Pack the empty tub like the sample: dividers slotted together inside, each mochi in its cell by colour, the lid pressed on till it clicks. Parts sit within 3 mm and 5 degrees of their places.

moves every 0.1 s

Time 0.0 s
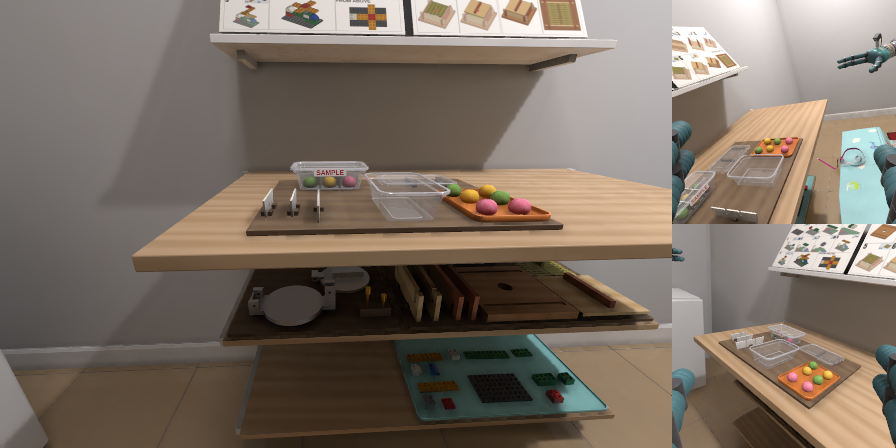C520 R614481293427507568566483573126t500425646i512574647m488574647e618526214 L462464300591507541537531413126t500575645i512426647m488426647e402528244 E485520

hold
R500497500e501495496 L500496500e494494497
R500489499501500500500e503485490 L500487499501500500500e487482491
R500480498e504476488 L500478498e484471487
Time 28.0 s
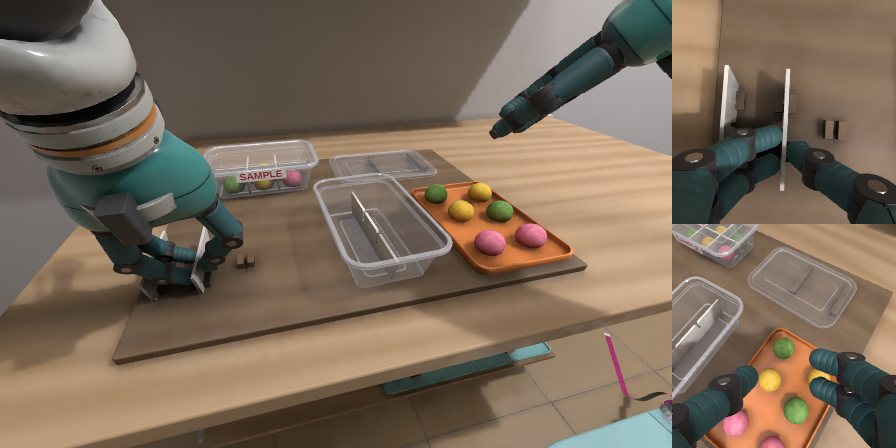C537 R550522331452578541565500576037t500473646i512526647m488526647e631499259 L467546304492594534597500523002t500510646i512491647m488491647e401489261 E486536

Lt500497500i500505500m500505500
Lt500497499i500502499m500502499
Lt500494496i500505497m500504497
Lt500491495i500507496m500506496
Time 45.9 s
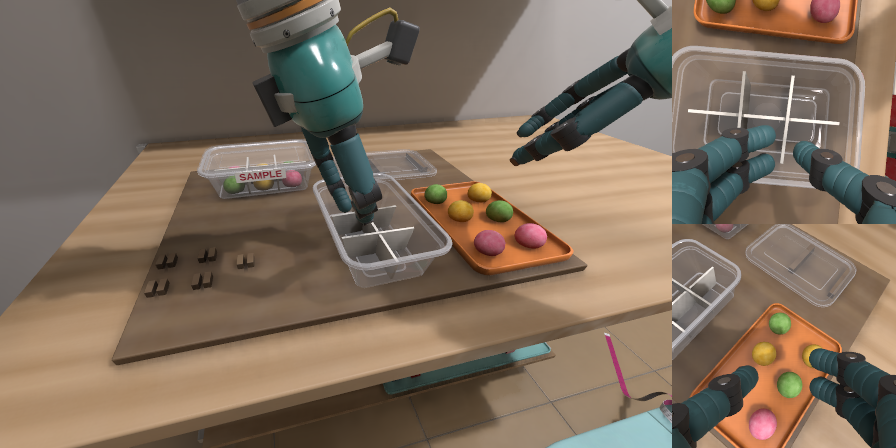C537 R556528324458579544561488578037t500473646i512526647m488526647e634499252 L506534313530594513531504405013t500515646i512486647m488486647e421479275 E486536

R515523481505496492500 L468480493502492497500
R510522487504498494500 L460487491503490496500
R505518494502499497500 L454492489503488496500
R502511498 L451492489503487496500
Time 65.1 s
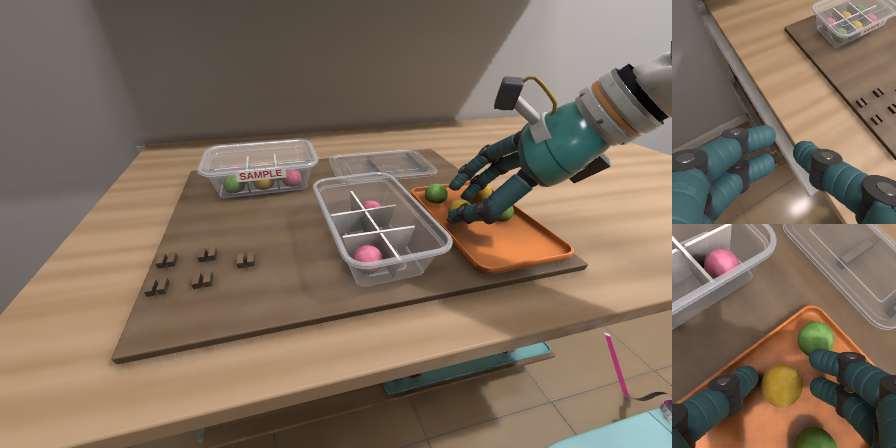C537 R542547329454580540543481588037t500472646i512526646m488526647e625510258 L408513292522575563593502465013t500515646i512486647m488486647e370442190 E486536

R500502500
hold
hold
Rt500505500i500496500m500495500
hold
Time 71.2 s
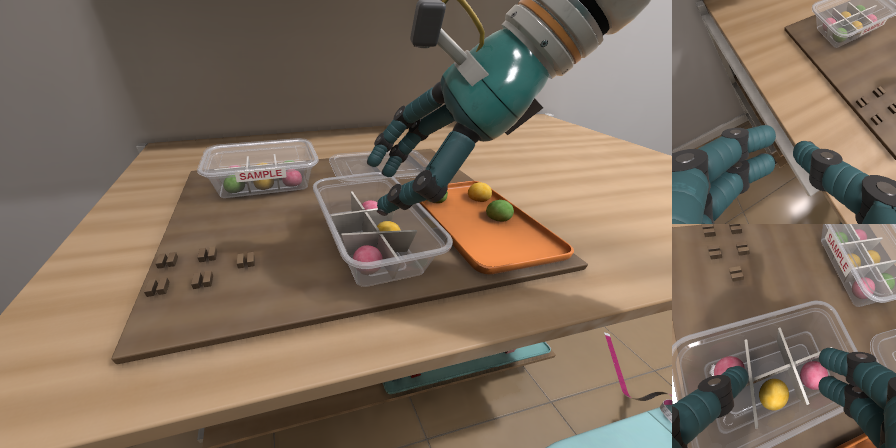C537 R514532317442579519509482598058t500461646i512537647m488537647e613509275 L408513292522575563593502465013t500515646i512486647m488486647e370442190 E486536

R494498495497515502500t500474500i500528500m500528500
R493502494497517502500t500471500i500524500m500528499
R493502494497517501500t500482500i500521499m500520499
R493501494497517502500t500489500m500512499
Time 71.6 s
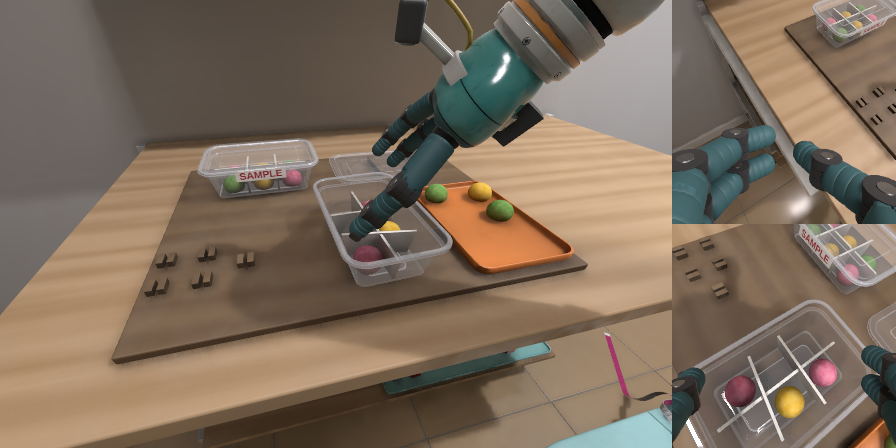C537 R511533315447579530533487593118t500432646i512566647m488567647e609514275 L408513292522575563593502465013t500515646i512486647m488486647e370442190 E486536

R493501494497518502500t500494499
R493501495497518502500
R493500495497518502500t500498499
R493501494497518502500
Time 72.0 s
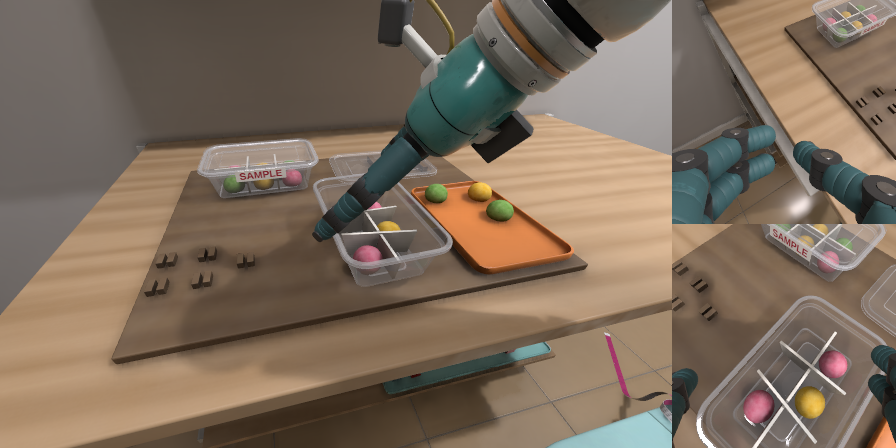C537 R509533313454579540558493581125t500428645i512570647m488570647e601520274 L408513292522575563593502465013t500515646i512486647m488486647e370442190 E486536

R493501494497518502500t500501500
R492501494497518501500
R492501495497518501500
R493501495497516502500e477508501
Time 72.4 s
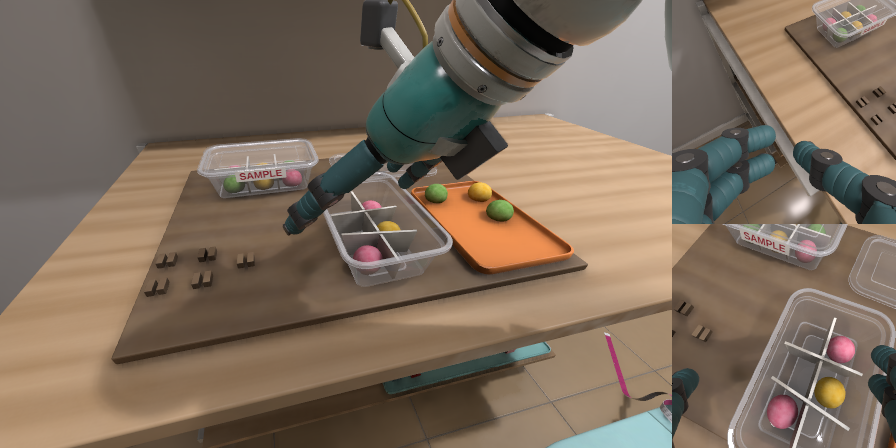C537 R506533311464580547578499562125t500429645i512570647m488570647e591526274 L408513292522575563593502465013t500515646i512486647m488486647e370442190 E486536

R494503495497515502500e481506500
R495508497498512501500e485507497
R496514498498508500500
R498514498499504500500
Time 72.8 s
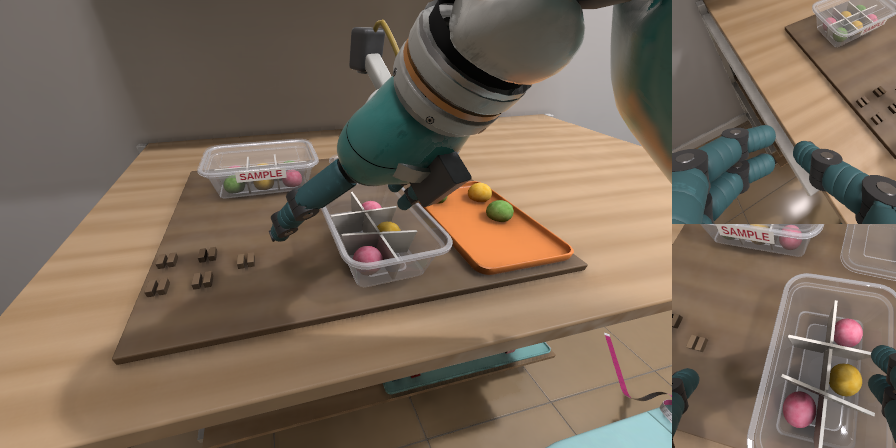C537 R504537310470582550587502549125t500429645i512570647m488570647e584529273 L408513292522575563593502465013t500515646i512486647m488486647e370442190 E486536

R500510499
R501506500
hold
hold
hold
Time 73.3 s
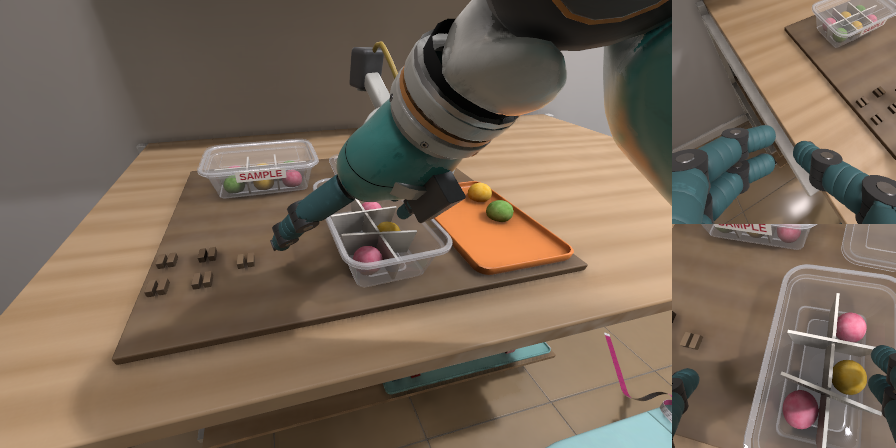C537 R504540309470581550587502549125t500429645i512570647m488570647e585530271 L408513292522575563593502465013t500515646i512486647m488486647e370442190 E486536

R499505501499500500500
R499509502
R498509501
R498507500
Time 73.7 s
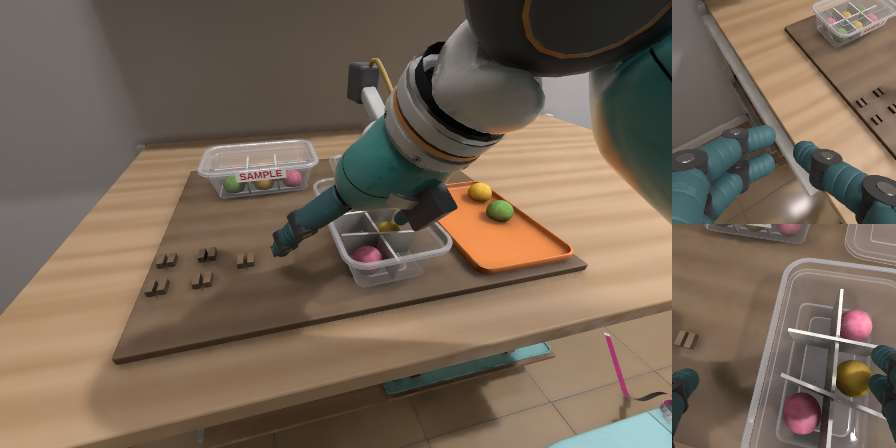C537 R503542310470582549587502549125t500429645i512570647m488570647e585531270 L408513292522575563593502465013t500515646i512486647m488486647e370442190 E486536

R497504500
R497501500
R497500502
R498500504
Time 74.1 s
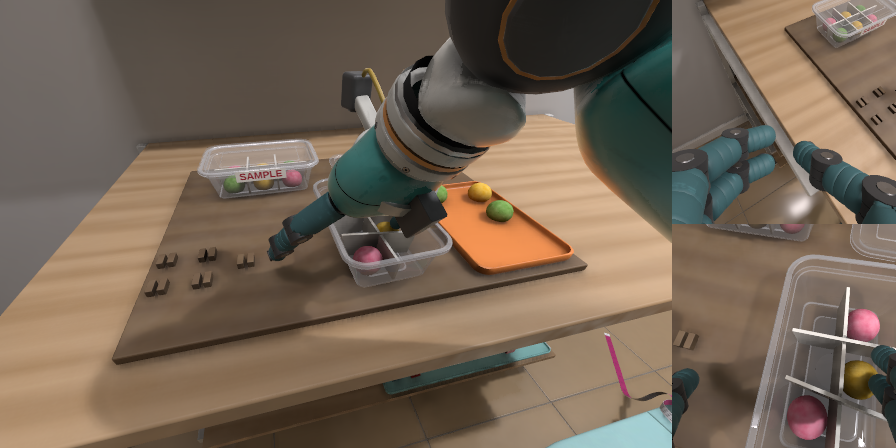C537 R502543310471582549587502549125t500429645i512570647m488571647e584531270 L408513292522575563593502465013t500515646i512486647m488486647e370442190 E486536

R499500504
R499499503
R500492501
R500484500
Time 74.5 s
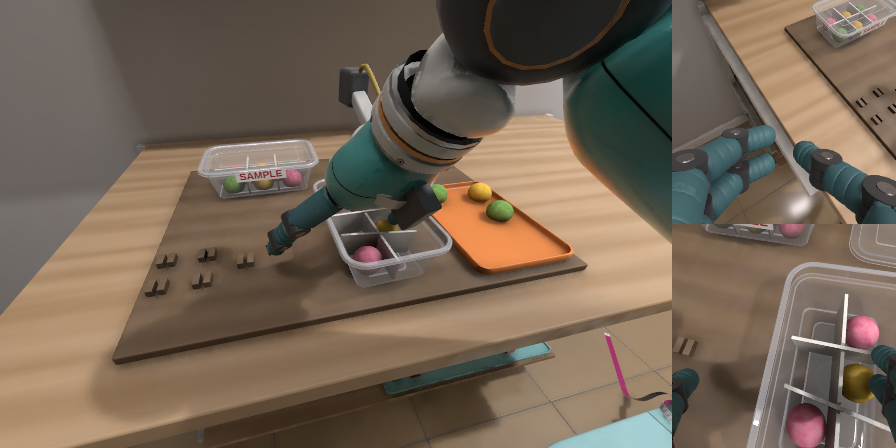C537 R502542311470582549587502549125t500429645i512570647m488571647e583531271 L408513292522575563593502465013t500515646i512486647m488486647e370442190 E486536

R499484500e495494509
R500489500500501500500e497495508
R501494500
hold
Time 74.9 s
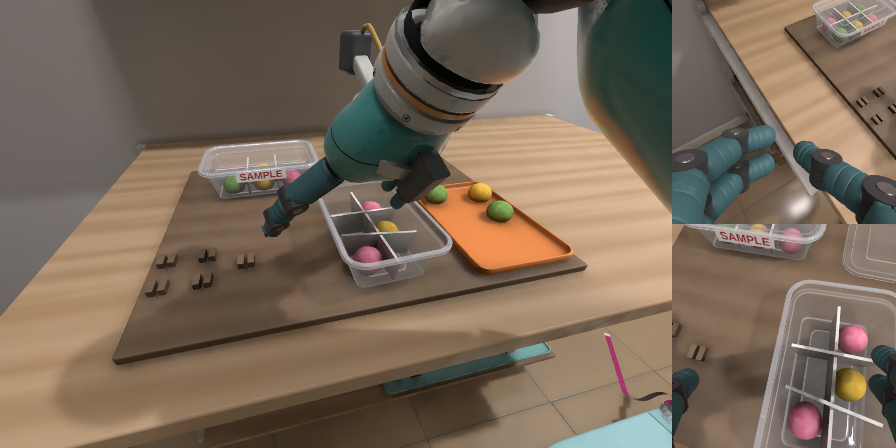C537 R502537311471582549588502548125t500429645i512570647m488571647e582529274 L408514292522575563593502465013t500515646i512486647m488486647e370442190 E486536

hold
hold
R503495500498501499500
R507490500497503497500
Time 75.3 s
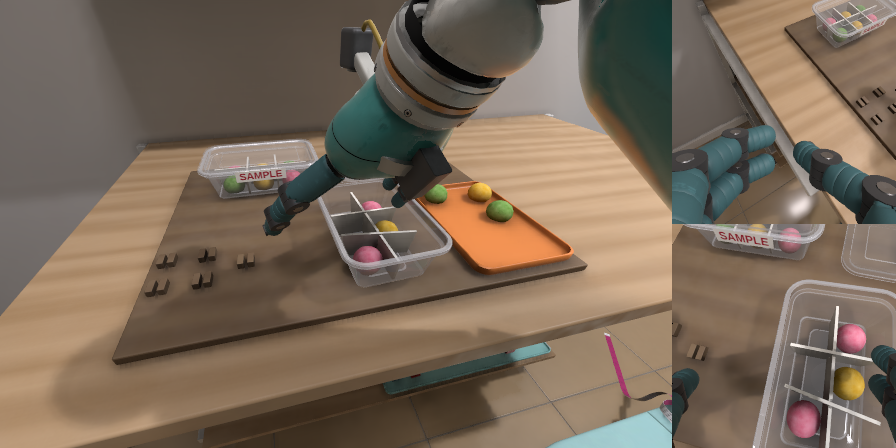C537 R502537311471582549588502548125t500429645i512570647m488571647e581529274 L408513292522575563593502465013t500515646i512486647m488486647e370442190 E486536

R513490500495506494500
R518493500492508492500e501479524
R521495500490509490500e518455541
R525497501490510489500e523444543
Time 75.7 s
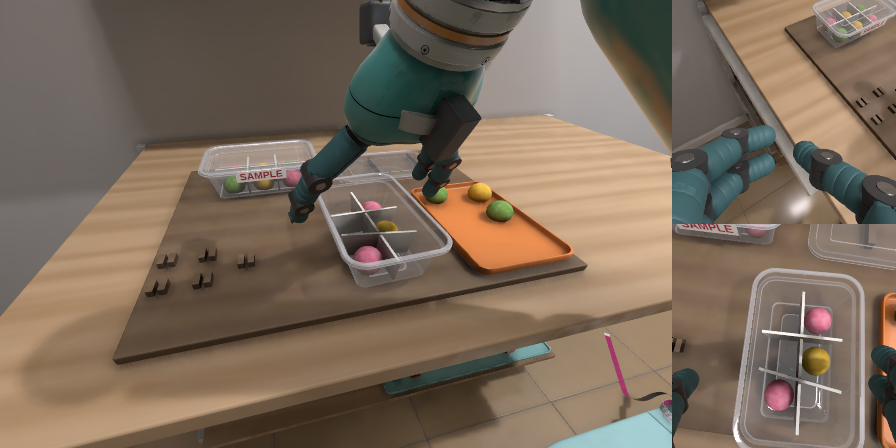C537 R510533311486590542592496538125t500429645i512570647m488571647e583519285 L408513292522574563593502465013t500515646i512486647m488486647e370442190 E486536

R526498501490511489500e518449533
R524500500490510490500e513460522 L500501500
R518505500492508492500e508478511
R513511500495506495500e504494502
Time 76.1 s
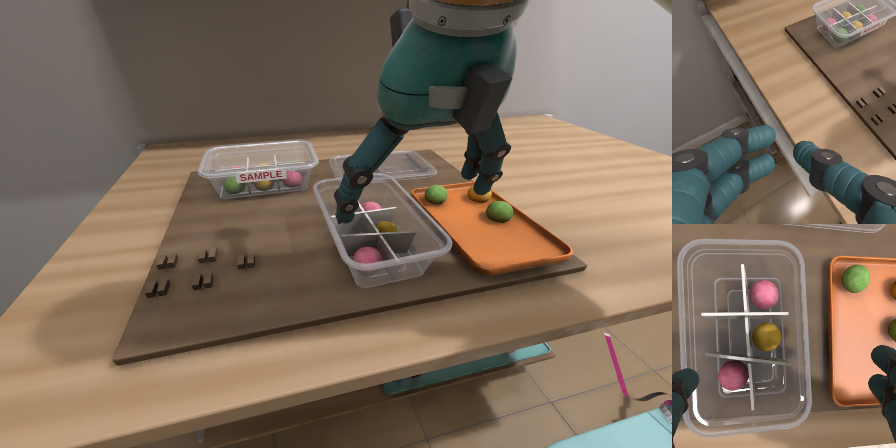C537 R521534311505595530596486526125t500429645i512570647m488571647e589502295 L408514292522575563593502465013t500515646i512486647m488486647e370442190 E486536

R507512500497503497500
R502509500
R499506500
hold
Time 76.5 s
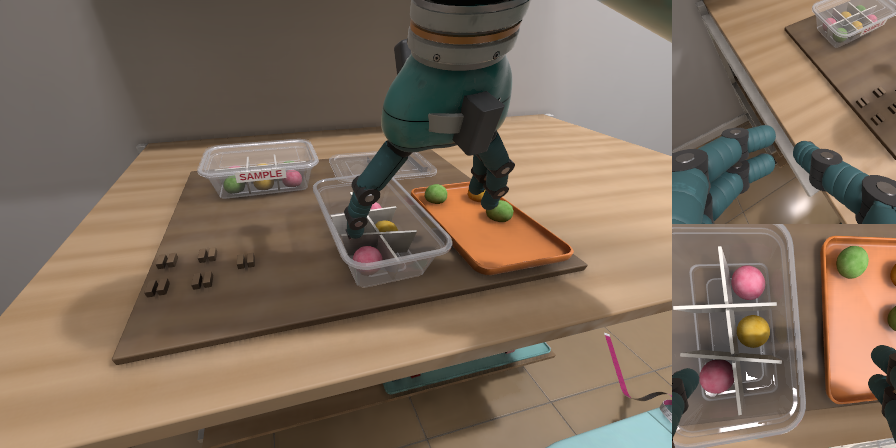C537 R522538311509596527596484524125t500429645i512570647m488571647e590503295 L408513292522575563593502465013t500515646i512486647m488486647e370442190 E486536

R500500500
hold
R500501500
R500506500
R500511499500499500500
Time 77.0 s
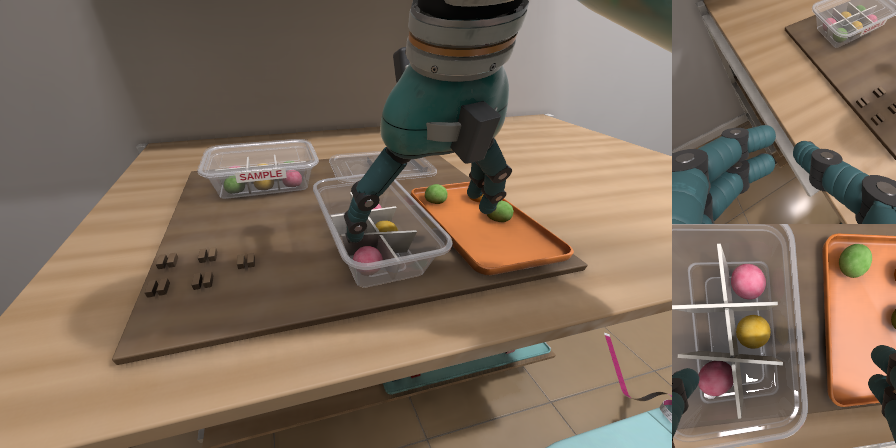C537 R522540311509596527596484524125t500429645i512570647m488571647e590503294 L408513292522575563593502465013t500515646i512486647m488486647e370442190 E486536

R501512499
R502509500
R502505500
R502502499
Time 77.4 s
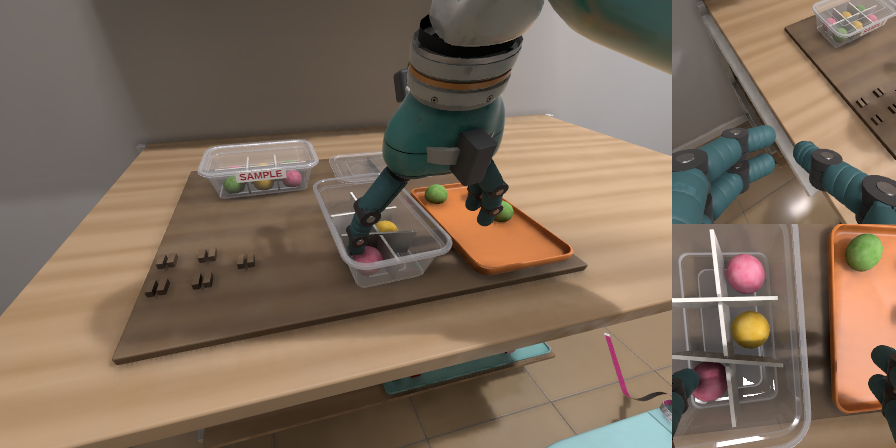C537 R523543311508596527596485525125t500428645i512570647m488571647e591505293 L408513292522575563593502465013t500515646i512486647m488486647e370442190 E486536

R502500497
R502500496
R501500496
R501499497
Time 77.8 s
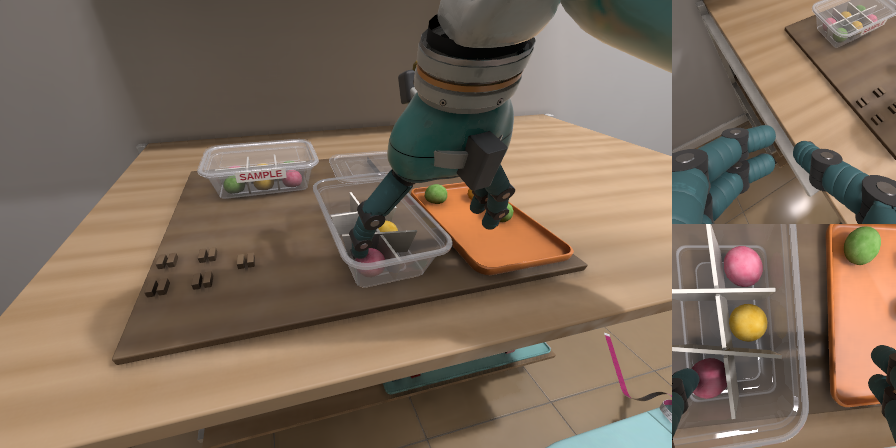C537 R524543309508596527596485525125t500428645i512570647m488571647e592505292 L408513292522575563593502465013t500515646i512486647m488486647e370442190 E486536

R500492498
R500485500
R500484500e498491506
R500488500e499491506
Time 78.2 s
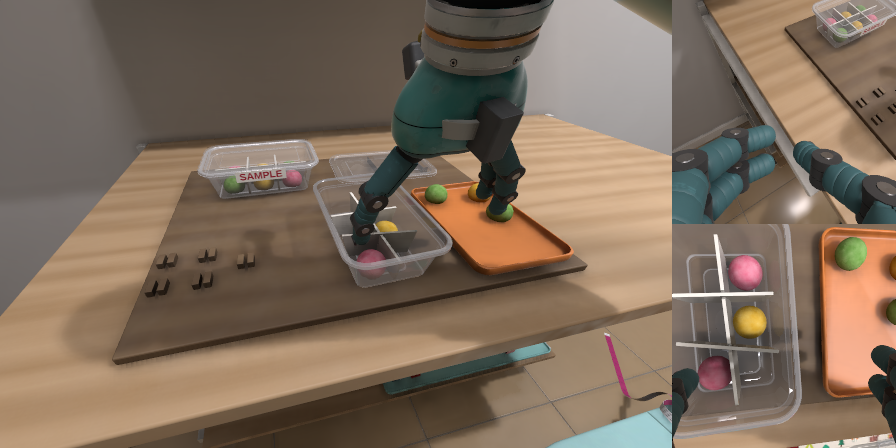C537 R524538309508596527596485525125t500428645i512570647m488571647e591503294 L408513292522575563593502465013t500515646i512486647m488486647e370442190 E486536

R500494500
hold
hold
R505495502
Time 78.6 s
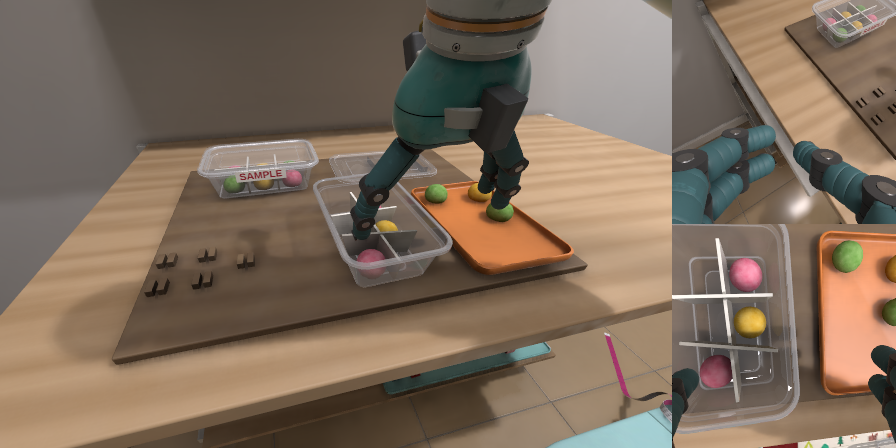C537 R524536309508596527596484525125t500428645i512570647m488571647e591502295 L408513292522575563593502465013t500515646i512486647m488486647e370442190 E486536

R511491504e513484502
R521492508e525476500
R529496510500501500500e531480494
R526503509e527490490
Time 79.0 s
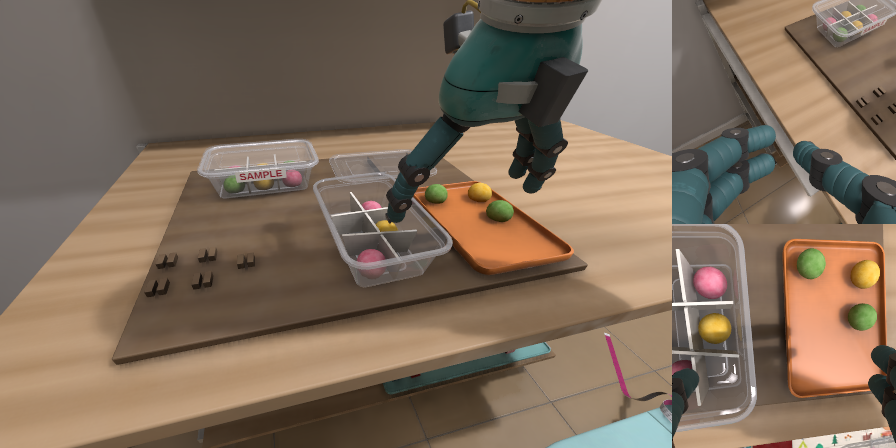C537 R532534312509596527596484524125t500428645i512570647m488571647e601494294 L408513292522575563593502465013t500515646i512486647m488486647e370442190 E486536

R519507507
R510509504
R504508501
R501504500
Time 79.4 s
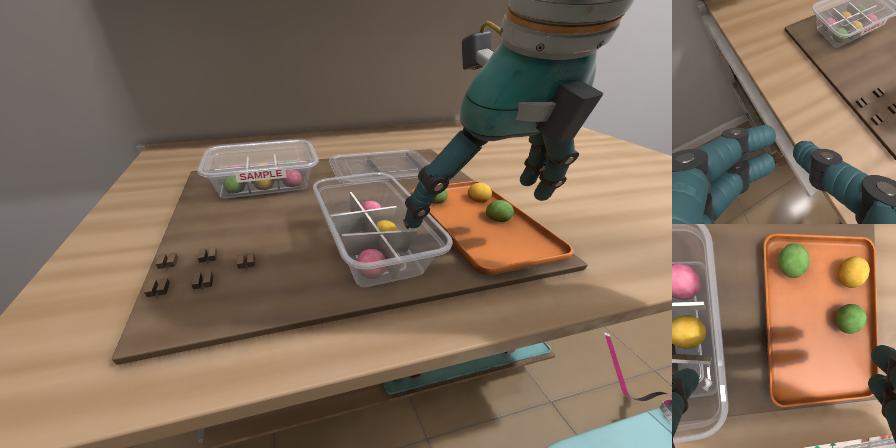C537 R538537314509596527596484524125t500428645i512570647m488571647e606494290 L408513292522575563593502465013t500515646i512486647m488486647e370442190 E486536

hold
hold
R499507500
R499513500500499499500
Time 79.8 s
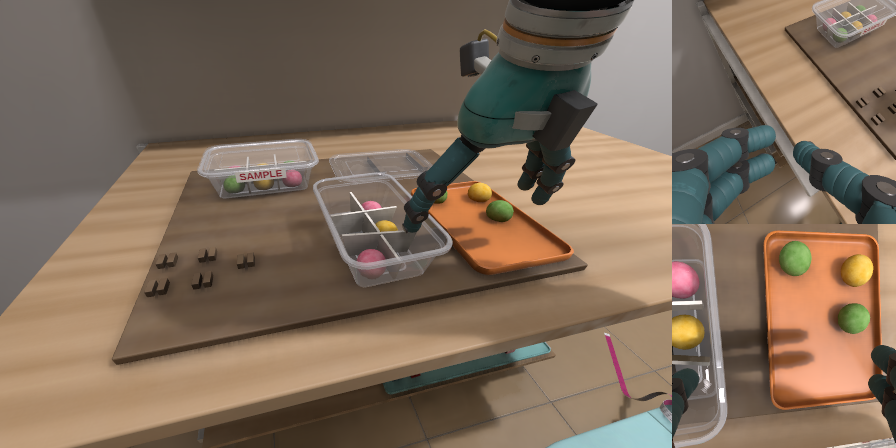C537 R538539314509596527596484524125t500428645i512570647m488571647e606494290 L408513292522575563593502465013t500515646i512486647m488486647e370442190 E486536

R500512500
R500508501
R499504502
R499501503
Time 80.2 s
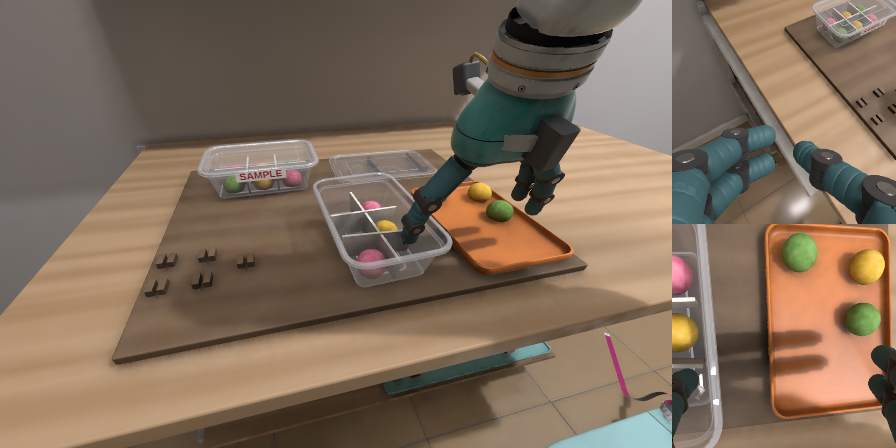C537 R537542314509596527596484525125t500428645i512570647m488571647e606496289 L408513292522575563593502465013t500515646i512486647m488486647e370442190 E486536

R499500503
R499499502
R500492500
R500484500
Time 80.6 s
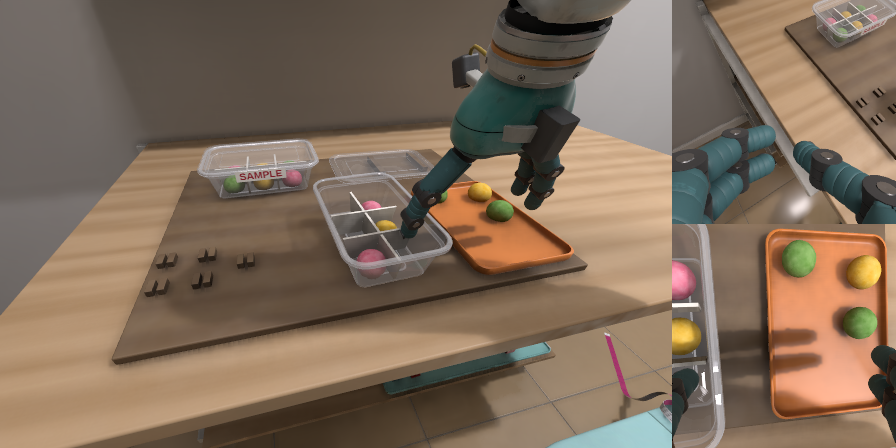C537 R537540315509596527596484525125t500428645i512570647m488571647e606495290 L408513292522575563593502465013t500515646i512486647m488486647e370442190 E486536

R500484500
R500489500
R500494500
hold
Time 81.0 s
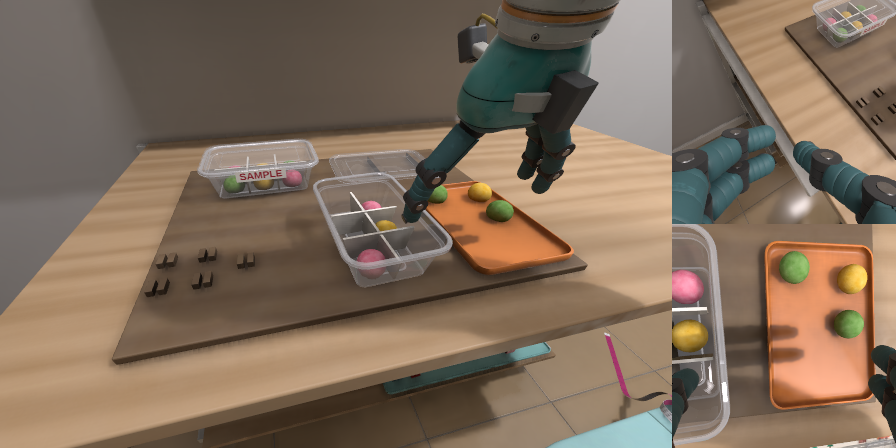C537 R537536315509596527596484525125t500428645i512570647m488571647e605493291 L408513292522575563593502465013t500515646i512486647m488486647e370442190 E486536

hold
hold
R501493501500499501500t500509500i500491500m500492500
R501487501501498501500t500512500i500488500m500488500
R503488502502496501500t500511500i500488500m500489500
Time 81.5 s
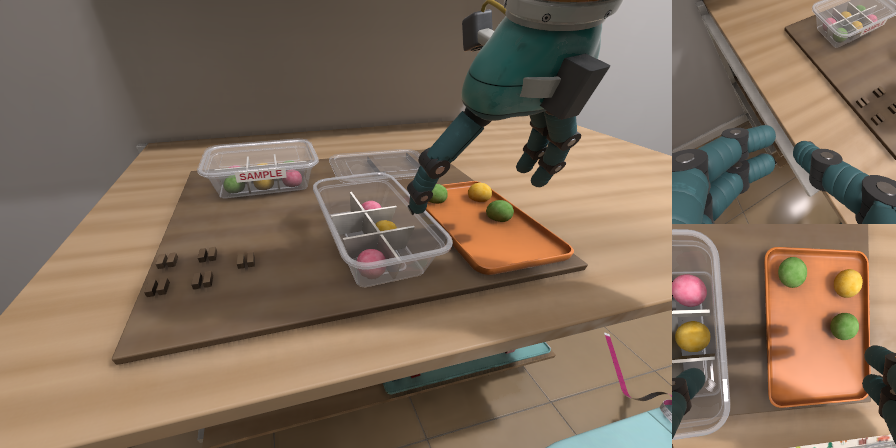C537 R537533315508596528595484526111t500436646i512563647m488564647e606492291 L408513292522575563593502465013t500515646i512486647m488486647e370442190 E486536

R505493503502493501500t500507500i500489500m500489500
R506497504502492501500t500505500i500488500m500489500
R506499505503492502500t500505500i500488500m500489500
R506500505503491502500t500506500i500488500m500489500
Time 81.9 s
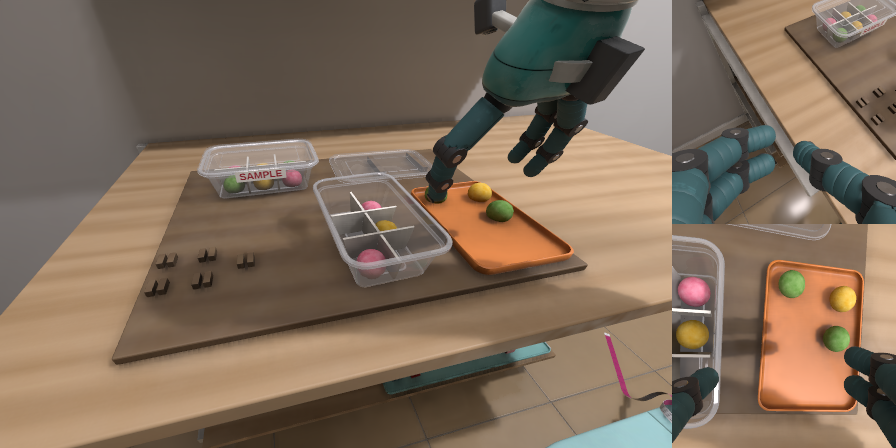C537 R540531317503595532592485536089t500444646i512549647m488551647e611489289 L408513292522575563593502465013t500515646i512486647m488486647e370442190 E486536

R507500504503491502500t500507500i500488500m500489500
R507500504503491502500t500508500i500488500m500489500
R506500504502492502500t500509500i500488500m500488500e515489490
R506499505503492502500t500509500i500488500m500488500
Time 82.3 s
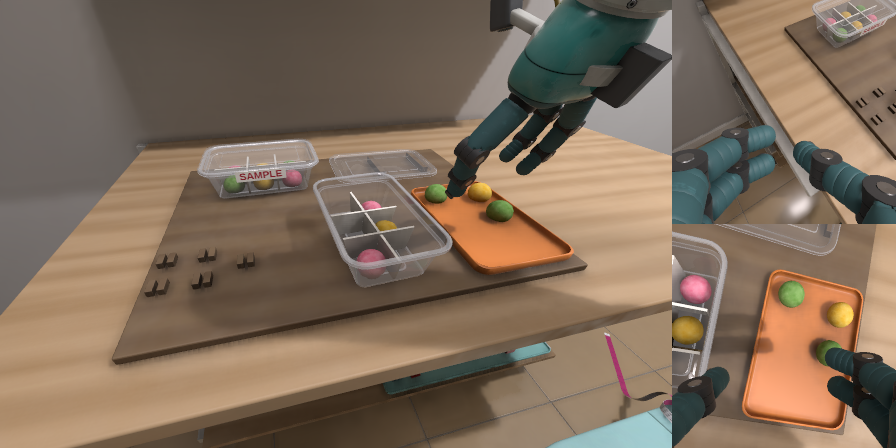C537 R542531319495593536587486547067t500452646i512536647m488538647e618485284 L408513292522575563593502465013t500515646i512486647m488486647e370442190 E486536

R506500505503491502500t500509500i500495500m500488500
R506500505503491502500t500509500i500495500m500494500
R507500505503491502500t500512500i500496500m500495500
R507500505503491502500t500512500
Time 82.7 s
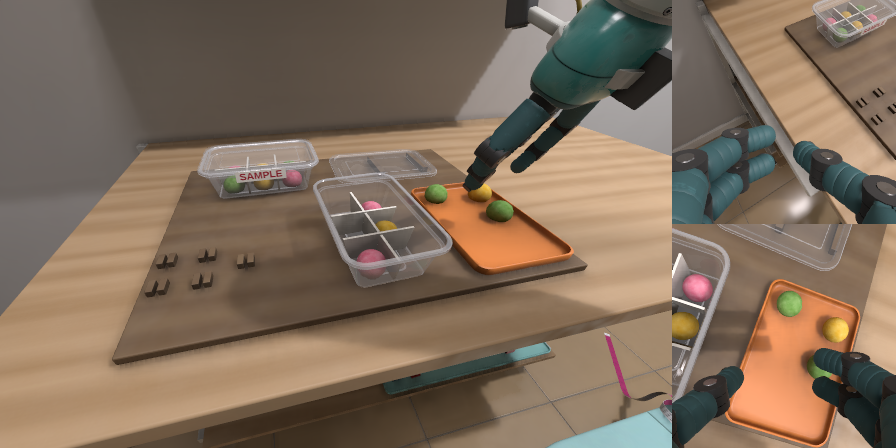C537 R545531321487591539580486558048t500464646i512529647m488528647e625481278 L408513292522575563593502465013t500515646i512486647m488486647e370442190 E486536

R507500505503492502500t500502499i500496499m500496499
R506500505503492502500t500503500i500499500m500499500
R506500505503491502500t500503500
R507500504503491502500m500501500
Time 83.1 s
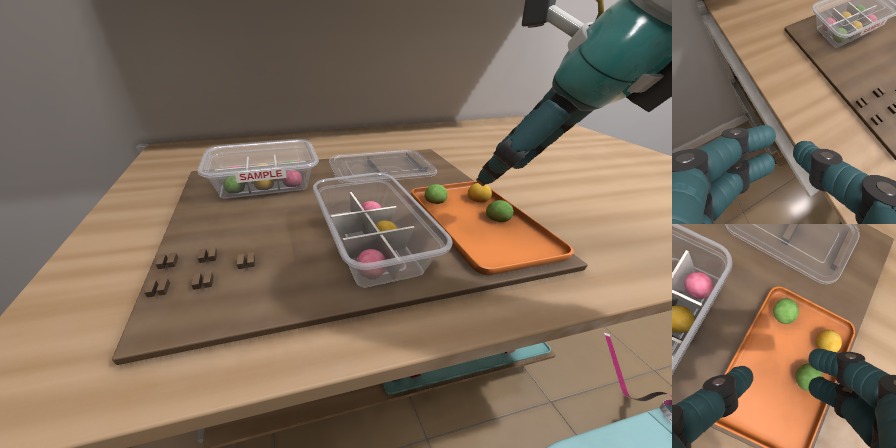C537 R547531323479589541572486567039t500470646i512526647m488526647e630477273 L408513292522575563593502465013t500515646i512486647m488486647e370442190 E486536

R507500504503491502500
R506500505503491502500
R506500505502491502500
R507500505503491502500
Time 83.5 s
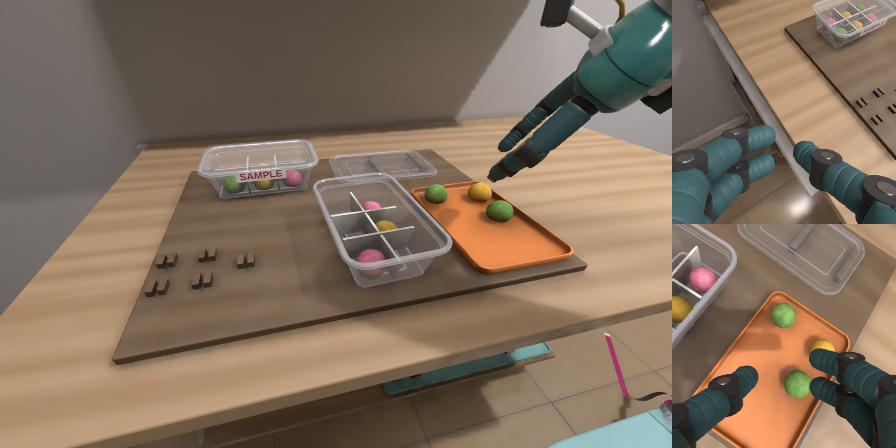C537 R550531325471586541563485576037t500472646i512526647m488526647e634472268 L408513292522575563593502465013t500515646i512486647m488486647e370442190 E486536

R507500505503491502500
R506500505502492502500
R506500505502492502500
R506500505503492502500
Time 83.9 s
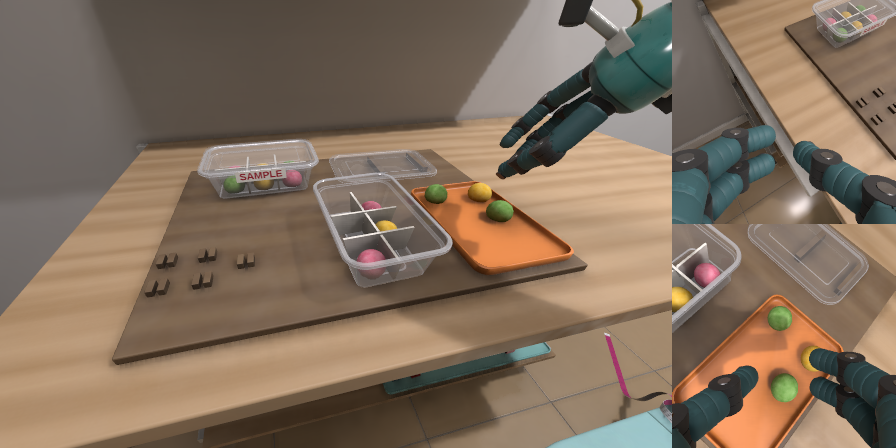C537 R553531328463584540553484583037t500473646i512526647m488526647e636467264 L408513292522575563593502465013t500515646i512486647m488486647e370442190 E486536

R506500505503492502500
R506503504503492502500
R505508504502493502500
R503517502501495501500
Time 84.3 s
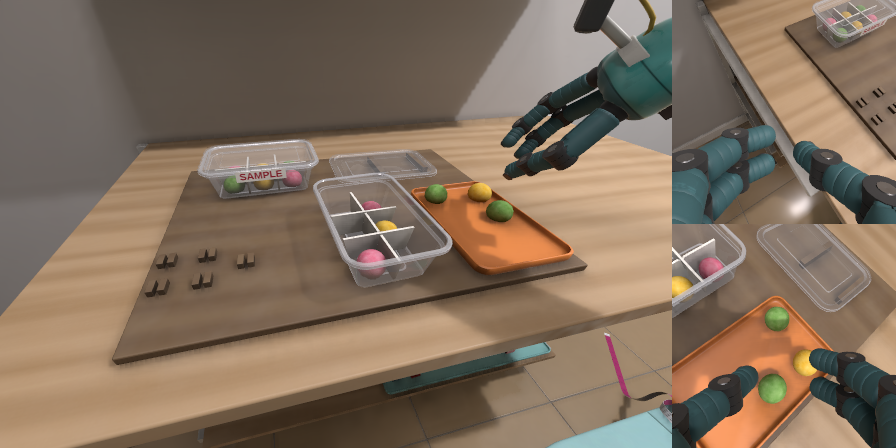C537 R555532329456581539545482588037t500473646i512526647m488526647e637464262 L408513292522575563593502465013t500515646i512486647m488486647e370442190 E486536

R502523501
R501520500
R500512500
R500506500
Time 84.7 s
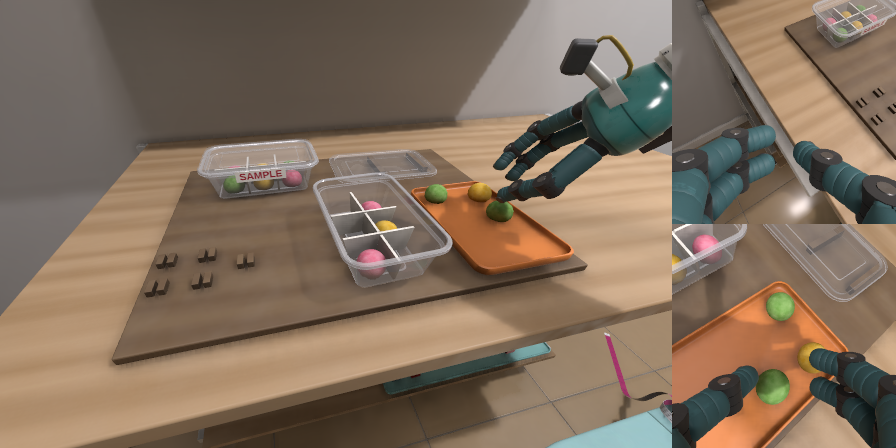C537 R555540330454580538542482589037t500473646i512526647m488526647e637470262 L408513292522575563593502465013t500515646i512486647m488486647e370442190 E486536

hold
hold
hold
R499503499501500500500
